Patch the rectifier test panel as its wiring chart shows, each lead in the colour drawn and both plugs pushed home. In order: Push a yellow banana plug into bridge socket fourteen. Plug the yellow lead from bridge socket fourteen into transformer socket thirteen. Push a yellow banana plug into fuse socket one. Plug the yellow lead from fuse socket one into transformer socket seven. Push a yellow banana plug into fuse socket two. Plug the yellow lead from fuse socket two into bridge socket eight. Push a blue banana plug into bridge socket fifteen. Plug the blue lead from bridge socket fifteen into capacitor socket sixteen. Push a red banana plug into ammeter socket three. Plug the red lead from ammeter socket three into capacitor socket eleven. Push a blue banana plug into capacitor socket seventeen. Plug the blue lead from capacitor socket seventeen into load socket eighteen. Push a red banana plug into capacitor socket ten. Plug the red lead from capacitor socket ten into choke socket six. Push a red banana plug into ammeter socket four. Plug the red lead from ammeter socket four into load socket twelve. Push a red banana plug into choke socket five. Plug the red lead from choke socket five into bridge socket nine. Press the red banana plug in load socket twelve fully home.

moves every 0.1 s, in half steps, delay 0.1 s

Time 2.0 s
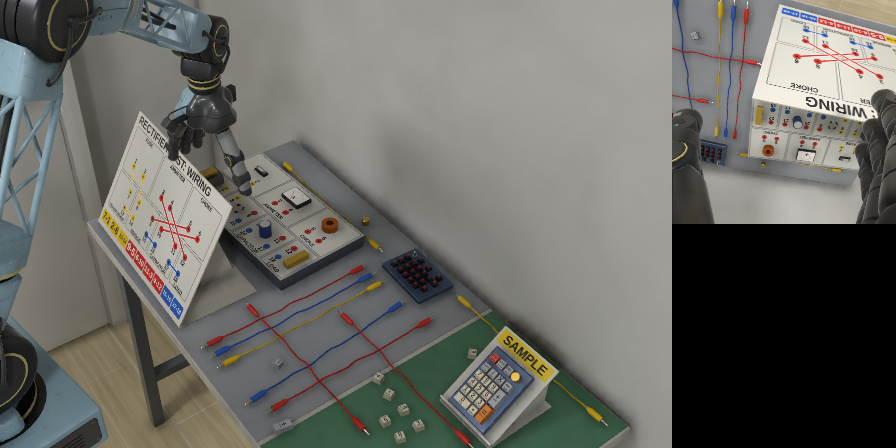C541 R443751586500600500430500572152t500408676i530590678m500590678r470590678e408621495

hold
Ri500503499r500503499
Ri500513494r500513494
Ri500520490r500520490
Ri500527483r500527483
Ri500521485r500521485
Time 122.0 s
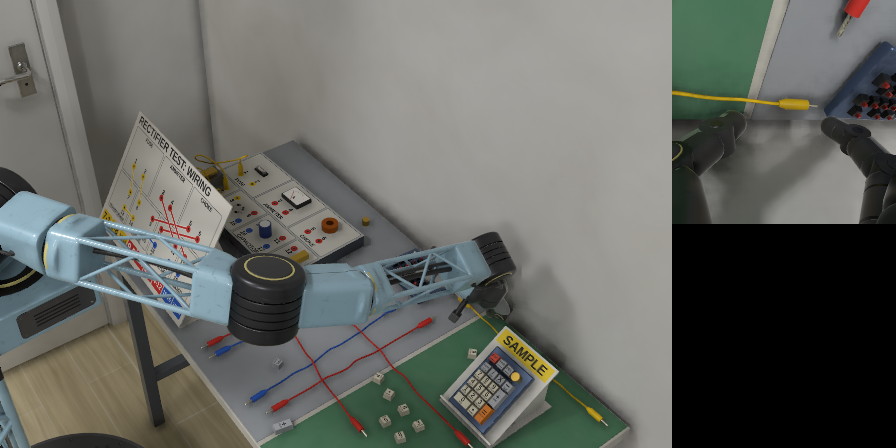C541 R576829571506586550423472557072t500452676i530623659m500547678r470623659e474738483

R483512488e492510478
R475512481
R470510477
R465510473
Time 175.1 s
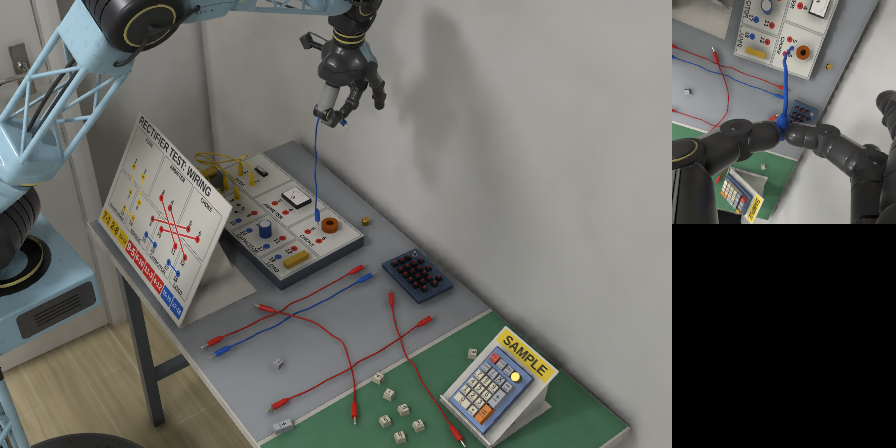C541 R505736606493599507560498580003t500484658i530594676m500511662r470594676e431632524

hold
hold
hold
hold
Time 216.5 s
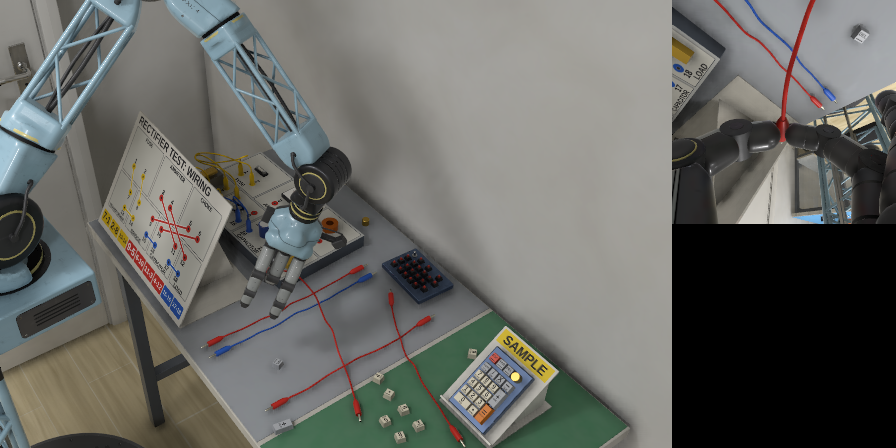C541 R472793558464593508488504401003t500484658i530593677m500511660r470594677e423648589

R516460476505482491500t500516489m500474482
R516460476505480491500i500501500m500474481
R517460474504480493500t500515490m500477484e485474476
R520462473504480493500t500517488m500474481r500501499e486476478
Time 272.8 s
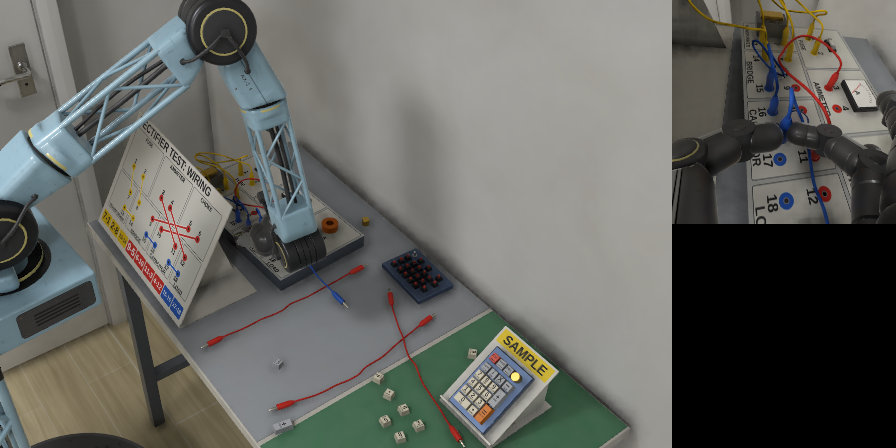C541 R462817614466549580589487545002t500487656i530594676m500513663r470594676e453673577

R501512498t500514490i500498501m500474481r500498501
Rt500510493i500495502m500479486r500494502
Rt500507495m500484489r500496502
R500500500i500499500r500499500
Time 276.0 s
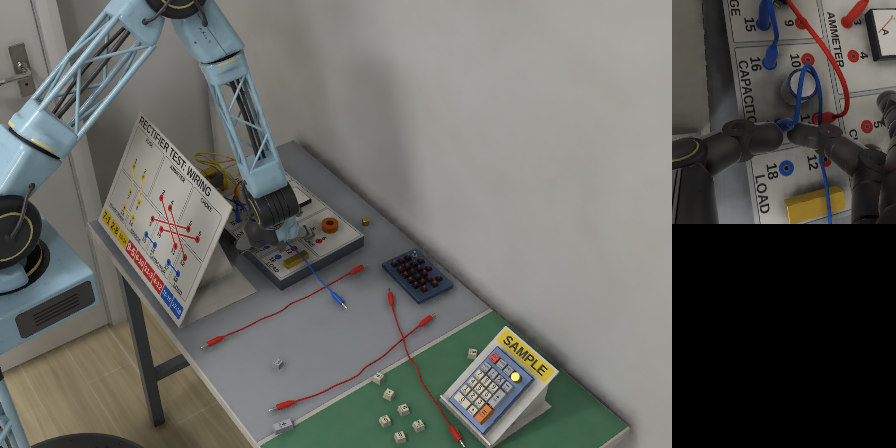C541 R464824612490584553589483543003t500487655i530595677m500513663r470595676e431659593

R499524504
R499518504
hold
hold
R499516504t500510495m500478486
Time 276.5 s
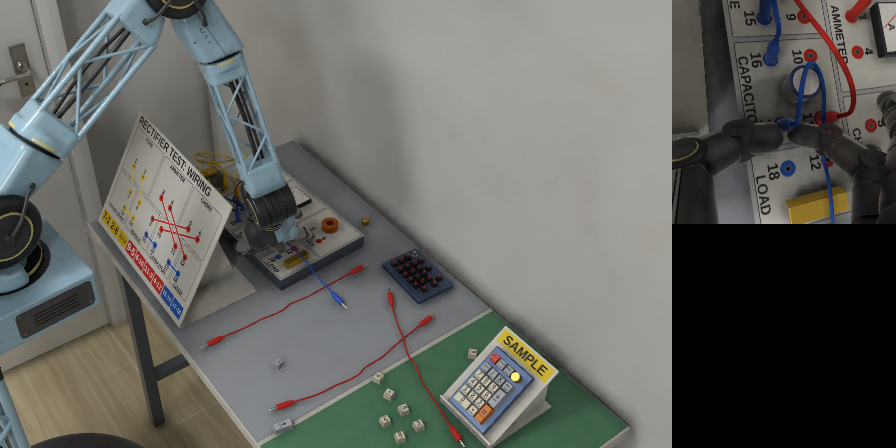C541 R464825612491585552588483543003t500487655i530595677m500513663r470595676e431659594

R499514504t500502499m500495498
R499510504t500499500m500500501
hold
R499504504t500499500m500501500
R499500502
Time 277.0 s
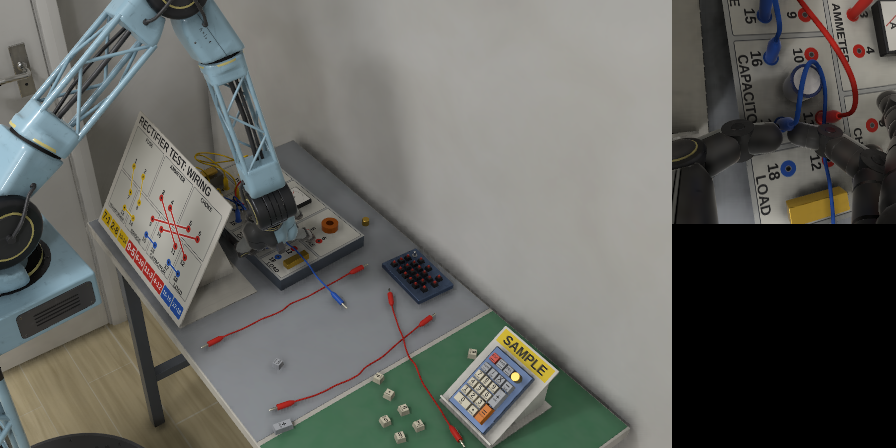C541 R464826612491585552588483543004t500486655i530595677m500514663r470596676e431659594

R501490490t500497500m500503500
R504480476t500492501i500507497m500508499r500506497
R507464466t500492502i500517491m500508498r500517490
R507452466i500517490m500504498r500517490
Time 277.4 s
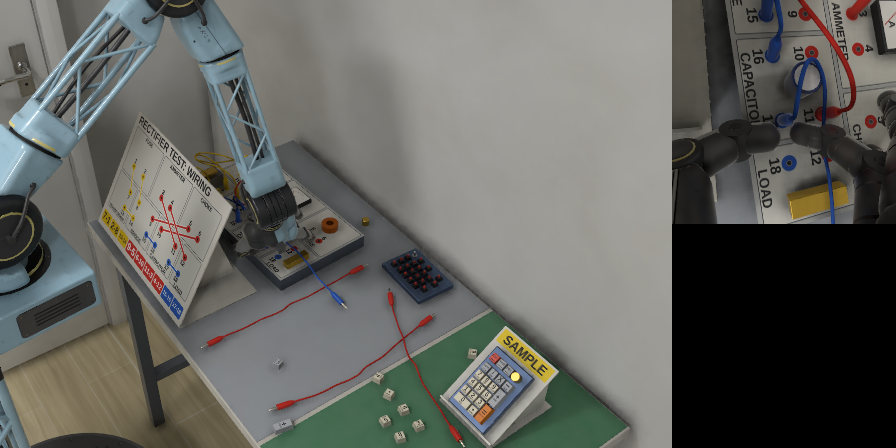C541 R465823609491585552588483544014t500482656i530599675m500519662r470599675e430656591

R506438468t500498502i500514491r500516489e474454470
R504434470i500512491m500499499r500514490e468452470
R502452482t500500501i500511491r500511492
Ri500508493r500506495
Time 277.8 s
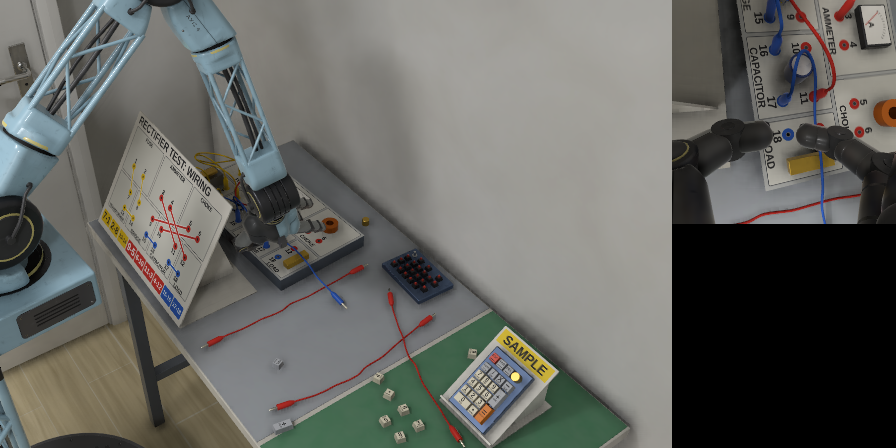C541 R466811602491585552588483543019t500478657i530618663m500521660r470621661e425647585

Rr500502498
hold
R500500500i500501499r500501499
R513496492495498496500
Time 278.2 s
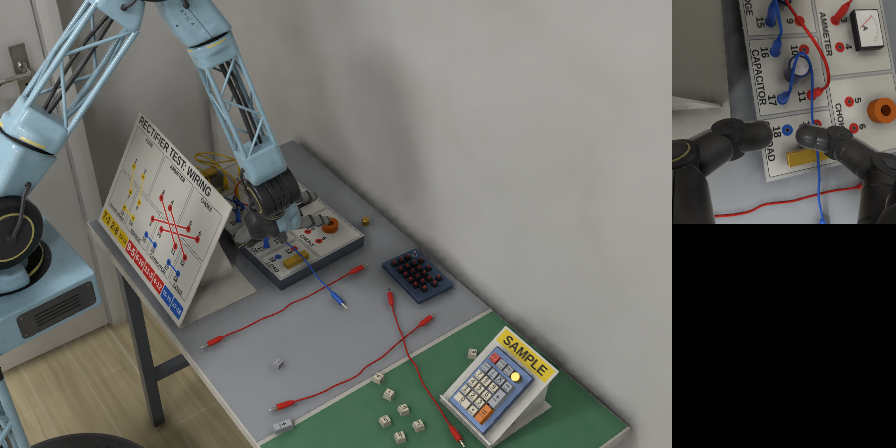C541 R466810602490585552588484544019t500478658i530624658m500521660r470624658e425647585

R535488478483498488500
R553482469473496480500
R558482465468496477500
R562488466466494476500e457492534
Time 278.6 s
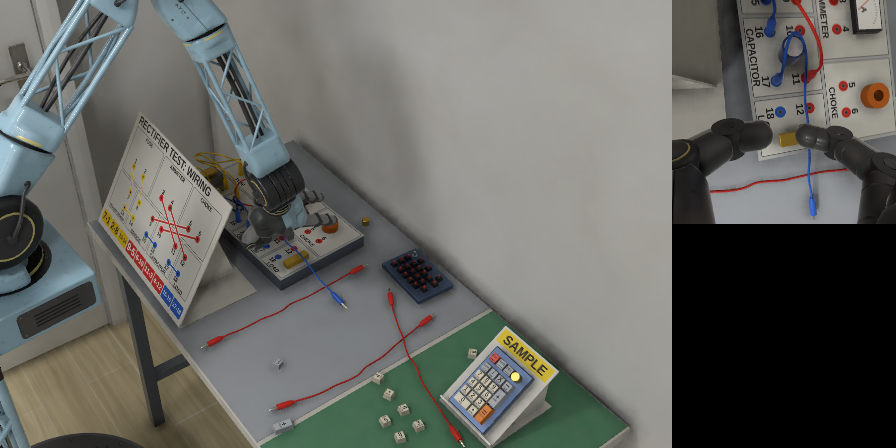C541 R473808597497591541586482548019t500478658i530624657m500521660r470624657e419644587

R563494462466494476500e463504542
R566500461465494478500
R567508457465496478500
R569518458465496478500
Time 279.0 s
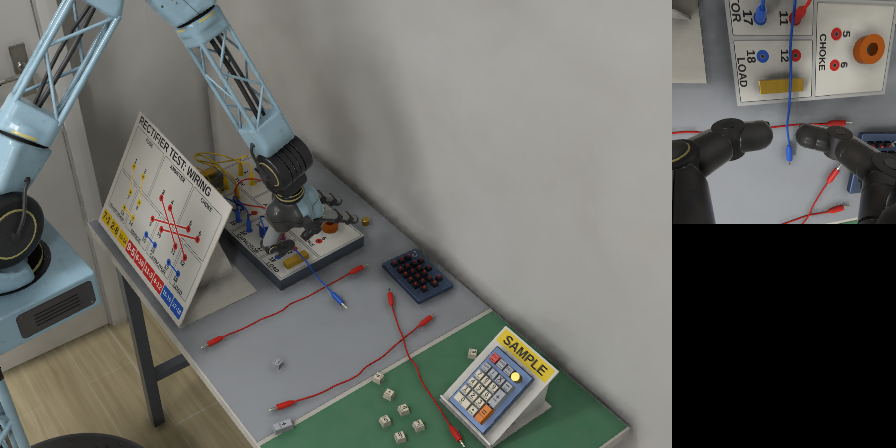C541 R486807589510598520581481555019t500478658i530624657m500521660r470624657e414646595

R566532461465494478500
R560546467465494480500e498570575
R549560472467496480500e499580578
R536566480472496482500e506578565
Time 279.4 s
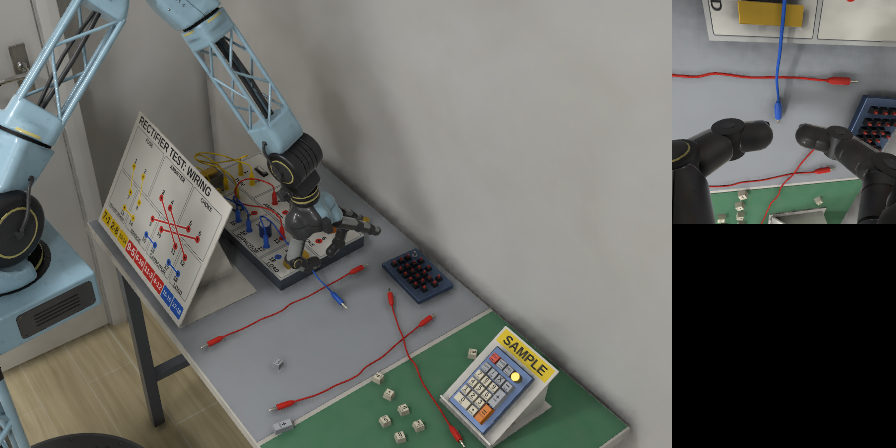C541 R499814581522597498577484562019t500478658i530624657m500521660r470624657e414659607

R523568482479496487500
R514564490488498492500
R506560496493500496500
R502544501
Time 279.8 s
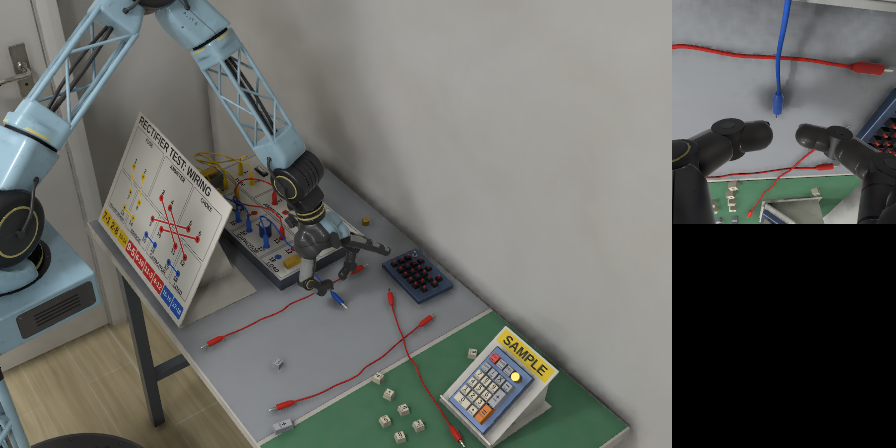C541 R504827578529595487574486565019t500478658i530624657m500521660r470624657e419670613

R499522502
R500504500
R498500499
hold
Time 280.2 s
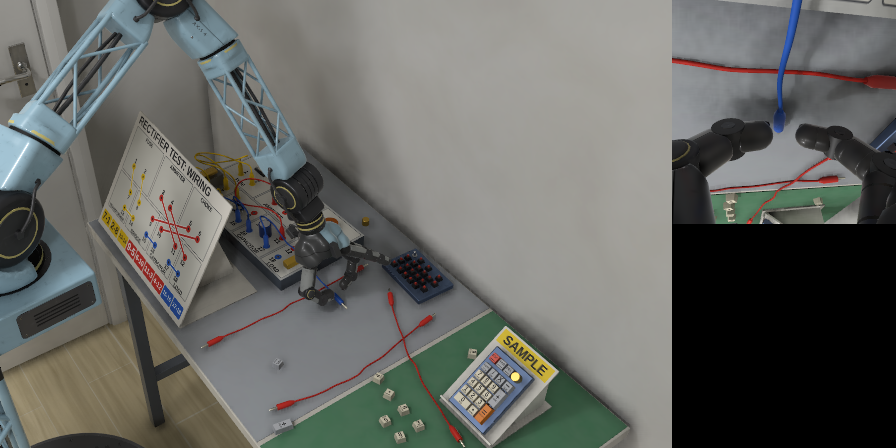C541 R504831578530594486574486566019t500478658i530624657m500520660r470624657e421671613

R501502498502500501500
R503508497507496504500
R504516493509494510500e546490456
R506518496510494508500e539498465
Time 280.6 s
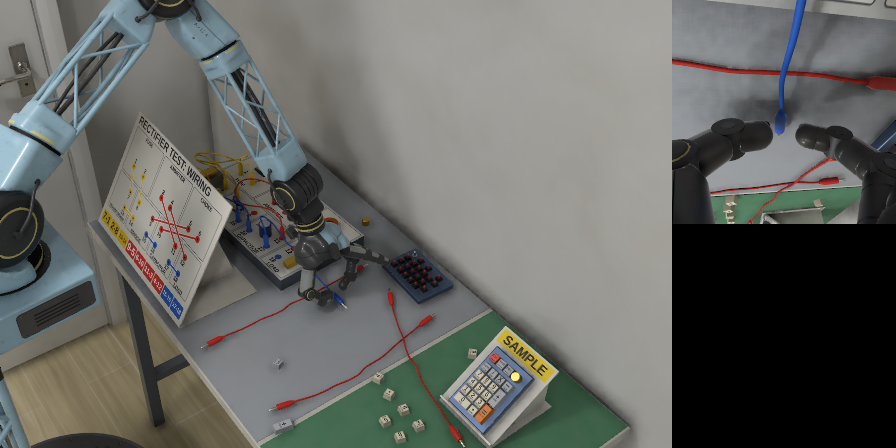C541 R504832578528595489573486566019t500478658i530624657m500520660r470624657e426669607

R500518500e525504481
R499510504e512500489
Re506500496
R501500498
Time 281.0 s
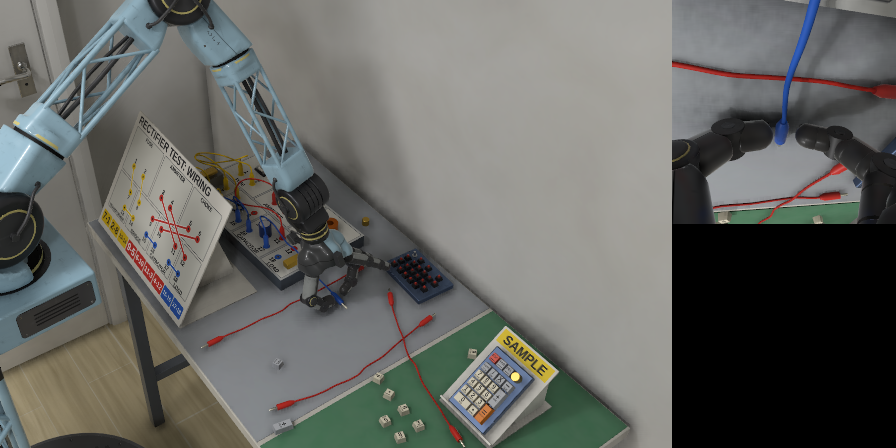C541 R504835578526596492572486567019t500478658i530624657m500520660r470624657e429670605

Rt500502500m500498500
Rt500505500m500495500
R500502500m500495500
Rt500504500m500495500
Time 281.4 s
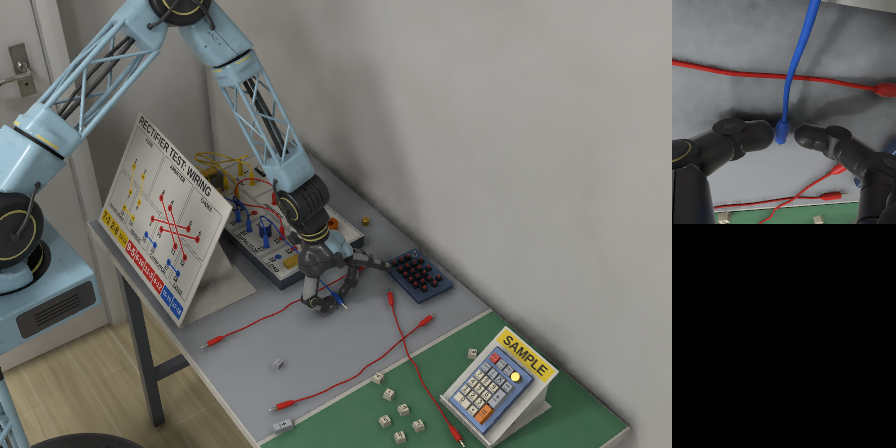C541 R504835577526596492573486567013t500481658i530624657m500518660r470624657e430670605

Rt500503500m500495500
Rt500503500m500495500
R500498500t500499500m500499500
Rt500505496i500497503m500490494r500497503
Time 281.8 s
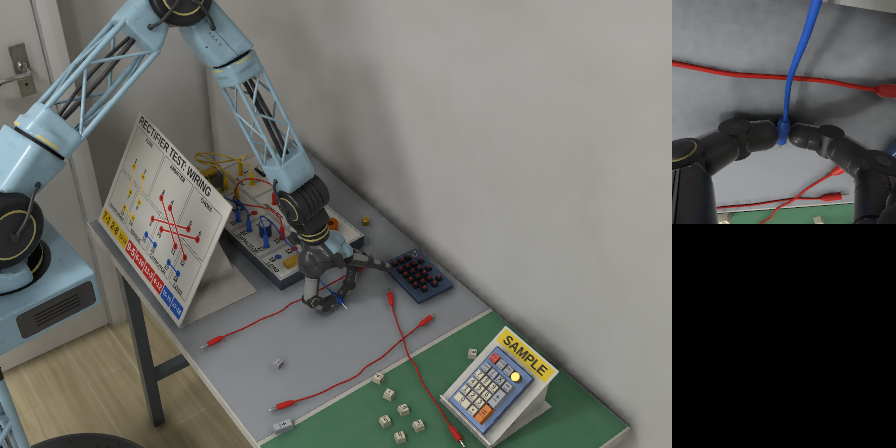C541 R504836577526596492573486567006t500483658i530624657m500513661r470624657e430670605

R500496500t500511492i500493506m500481487r500493506
Rt500516490i500493506m500476483r500493506
R500496500i500492506r500492506
R500492500t500514491i500492506m500478486r500492506
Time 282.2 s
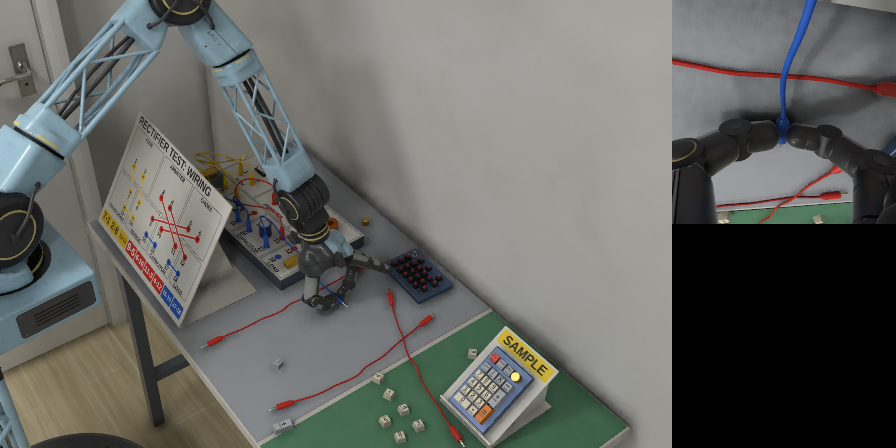C541 R504835577526596492573486567004t500484658i530618663m500512660r470618663e429670605

R500482500t500511493i500492506m500483490r500492506
R500470500t500509495i500492505m500486493r500492505
R500464500i500492505m500486492r500492505
R500474500i500492505r500493504
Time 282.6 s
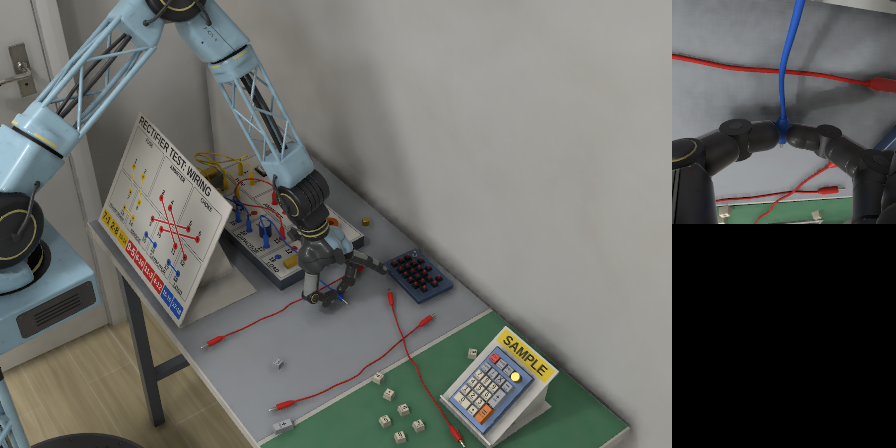C541 R504830577526596492573485567004t500484658i530607670m500512660r470607671e426667606

R500488500499500502500i500492504r500493504
hold
Rr500495502
Ri500496502
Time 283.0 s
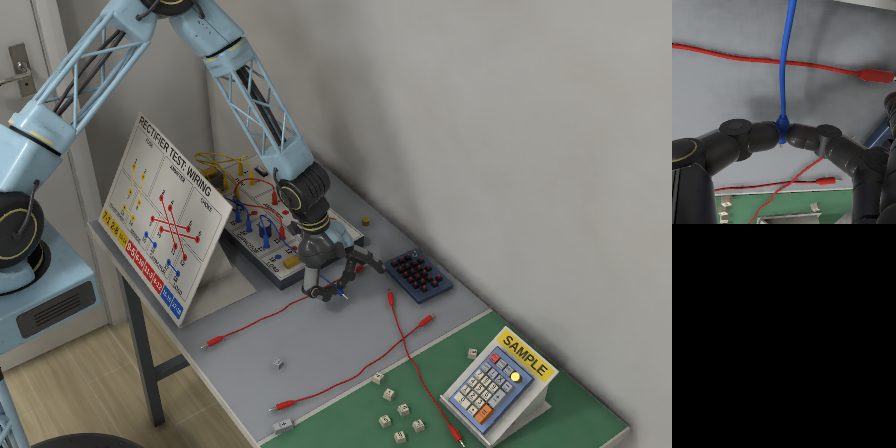C541 R504828577525596492573486567004t500484658i530599675m500512660r470600674e425667607

R491482508503496505500i500496502r500497501
R478448520505490516500r500496501
R465418530508486526500t500510494m500485491r500497501
R457406534511484531500t500512493m500482489e454452493
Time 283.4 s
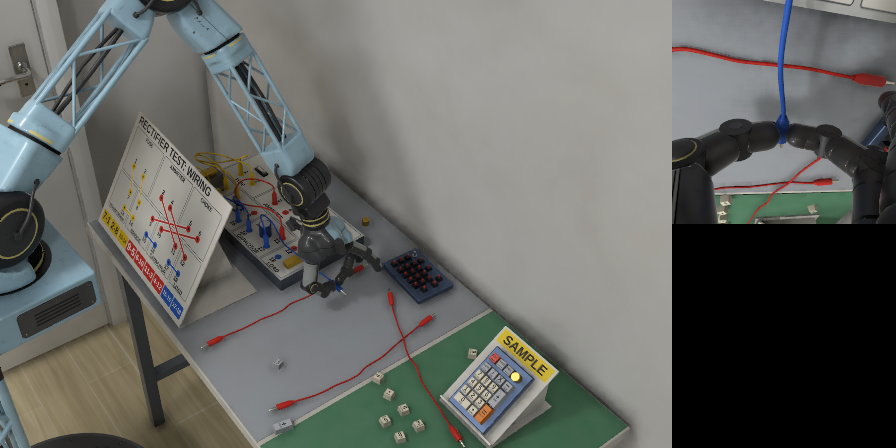C541 R502822580519598496570489570004t500484658i530595676m500512660r470595676e419662607

R456404536513482532500t500514491m500479486e463448479
R454402537513482532500t500516490m500476484e467446472
R449402540514482532500t500517488m500474481e472446465
R448402542515484530500t500519487m500471479e475448462
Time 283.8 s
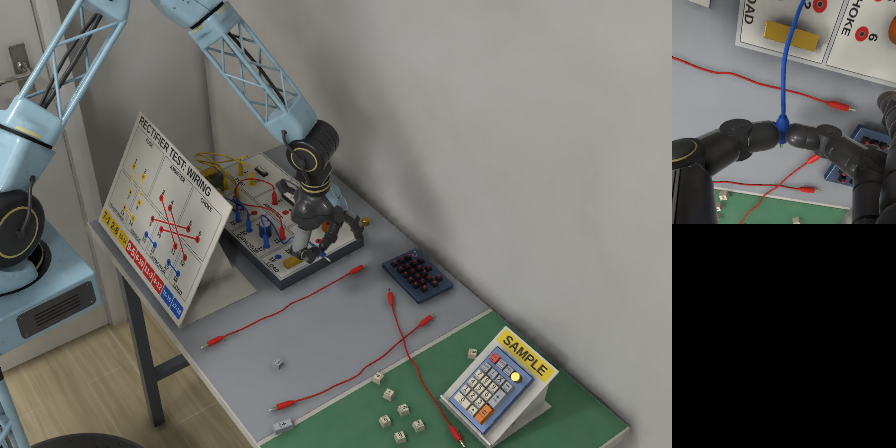C541 R492803588499600505563497578004t500484658i530595676m500512660r470594676e411650601

R451408540517484531500m500473480e484456461
R454420537517484531500
R463446530516486528500t500520485m500474481
R477474518514492522500m500475483
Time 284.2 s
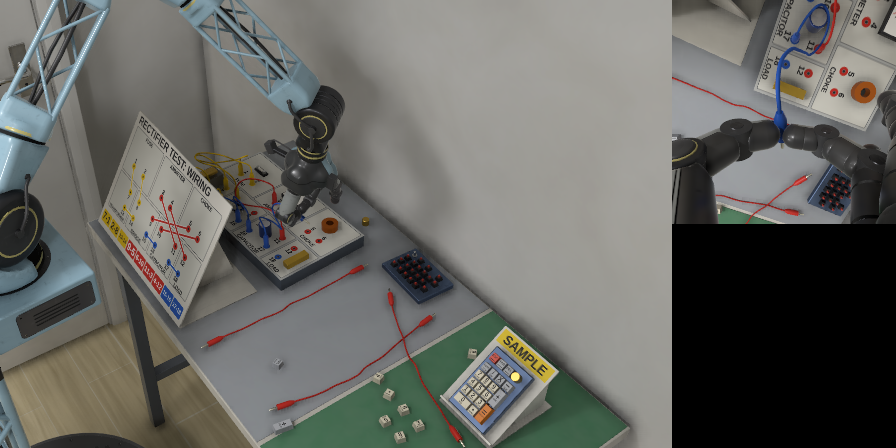C541 R482786596479597515554499584001t500484659i530595676m500509658r470594676e409643594

R484494509509494516500
R489502507508496513500
R489502507509496511500t500519485i500499500m500477486
R489502507509496511500t500516488i500496501m500482490r500496502
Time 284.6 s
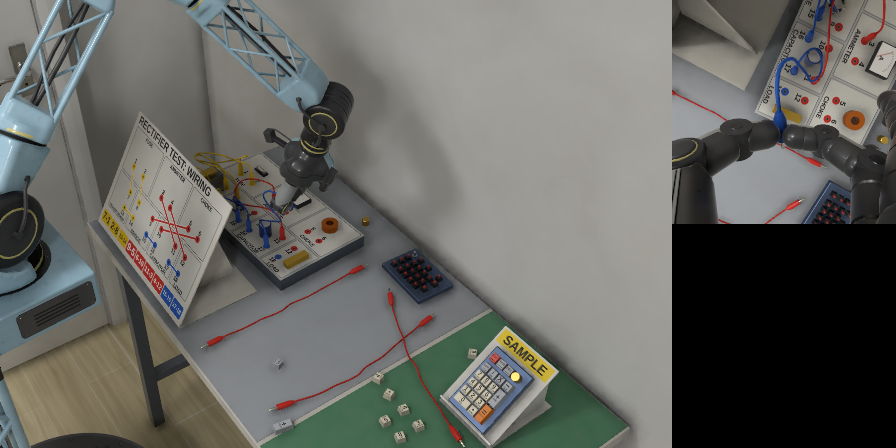C541 R478784598469593520550499586002t500484659i530595676m500509658r470594676e413644592

R487506506512496515500t500513490i500494502m500487494r500493503
R479516512518494523500t500511491i500497501m500491496r500496502
R477526513522492529500i500501500m500489495r500501500e564542492
R475530513525490532500t500513490i500503499m500485492r500503499e572552493
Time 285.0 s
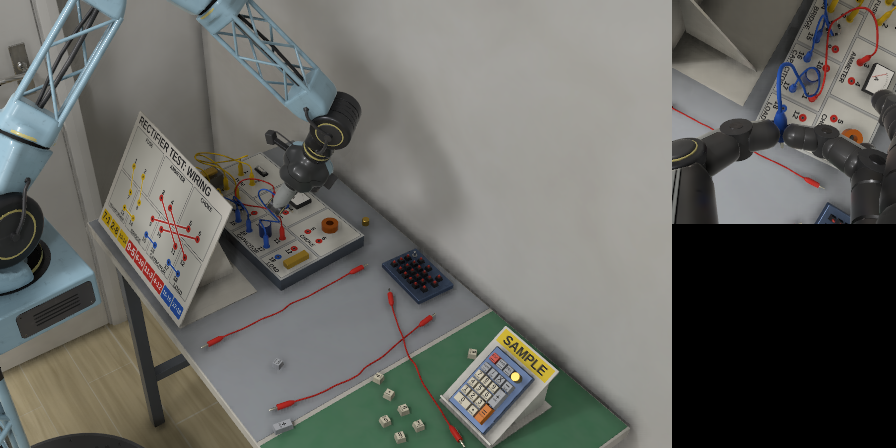C541 R474786601455585528547496588003t500485658i530591678m500511660r470590678e422648590

R477538513525492532500t500514490i500503499m500481488r500503499
R480550510525496532500t500515490m500477484r500503499
R485568506525498534500t500516489m500474480
R490582505523498533500t500517488i500501499m500471477r500501499e597606488
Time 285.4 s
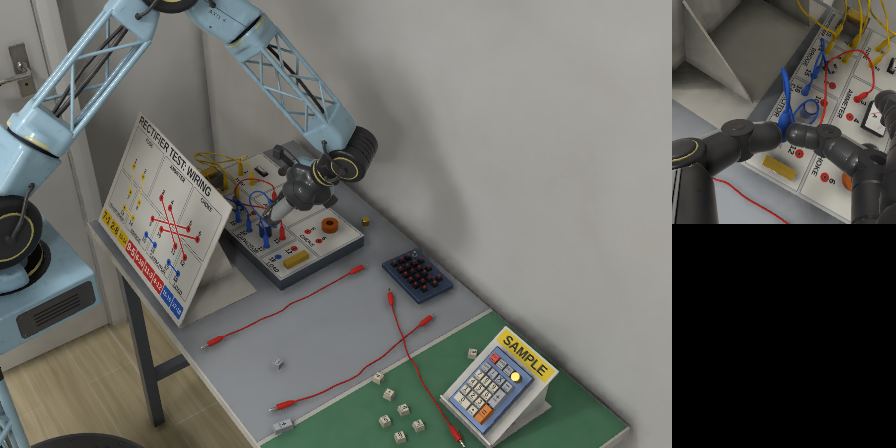C541 R470794603439570537544491589002t500486657i530593677m500512662r470594677e438662588

R495588503520500528500e587612491
R497586503516500520500m500470476e570602494
R498576499510502514500t500515490m500472478e553584494
R498568499t500514491i500500501m500473478
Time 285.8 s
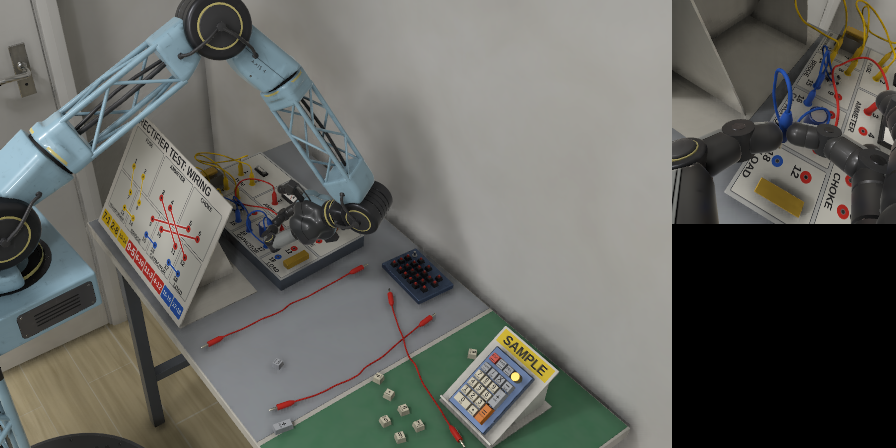C541 R468810604427553544544488589002t500487656i530594676m500512662r470594676e452682587

R498550499t500511494i500499501m500477483r500498501
Rt500509495i500498501m500480485
R500506500t500511494i500499500m500477482r500499500
Rt500508496i500498501m500482486r500499501
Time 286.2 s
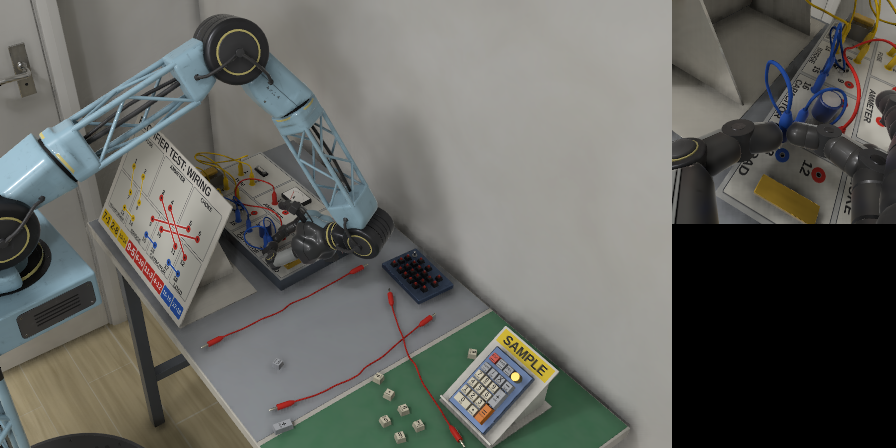C541 R468818604426551545546488588002t500486656i530593677m500512662r470593677e455687587

R500500500t500506497i500499500m500484488
R500500500502500501500i500501500r500501500
R505504497511506510500i500502499
R509510497521514520500
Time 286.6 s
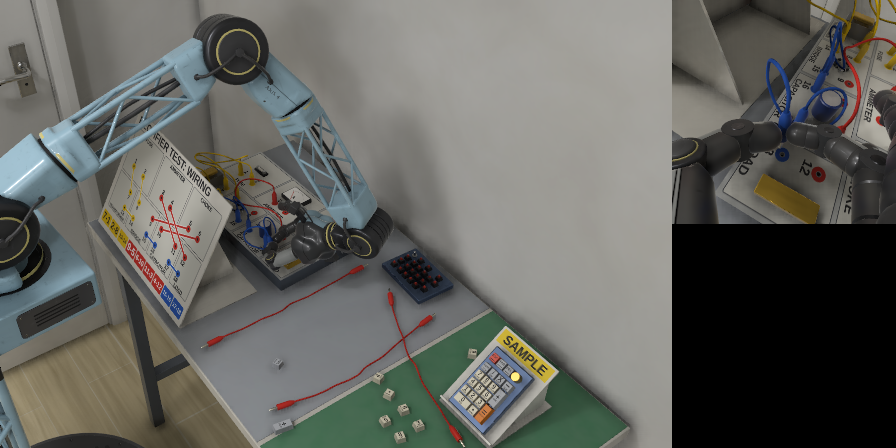C541 R468819604426550546546487588003t500485657i530593677m500512662r470593677e457689586

R515514494525518527500t500508496m500483488r500501499
R512512496525518527500t500510494m500481485r500501499e551570450
R507512498517512518500t500512493i500501500m500478484
R503512499509506510500t500515491m500476482
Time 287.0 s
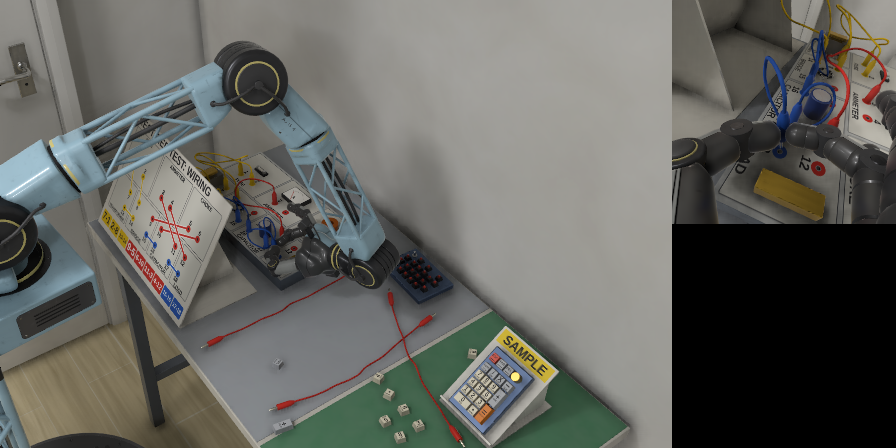C541 R470820604425529560558483580003t500484658i530594676m500511660r470594676e466701576

R503510499m500477483
R501510498t500512492i500496501m500482488r500497502
R501508498500502500500t500511492m500487492
Rt500513491i500499500m500485492r500499501
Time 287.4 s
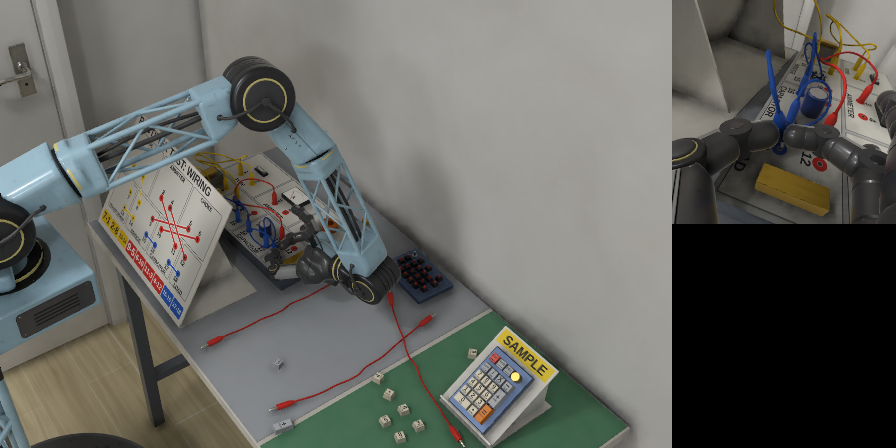C541 R471822603426526562559482579002t500483660i530592677m500509658r470593677e467703575

Rt500515489i500502499m500483490r500501499
Rt500517487m500481488r500502499
R499504502t500519486i500502499m500478487
R501506503494502492500t500521484m500476485
